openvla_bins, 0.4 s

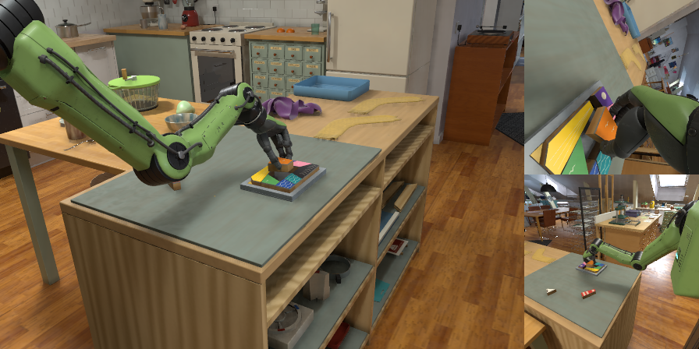R 52 -35 1191, 41 90 15, 43 -34 84, 35, tips 15 21 124, 24 73 125, 6 70 125, -10 43 56. Base. Camera 516, -3 -91 -40

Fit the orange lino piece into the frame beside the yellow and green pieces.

128 140 132 129 127 130 53 128 128 128 128 128 128 128 128 128 128 128 128 128 128 128
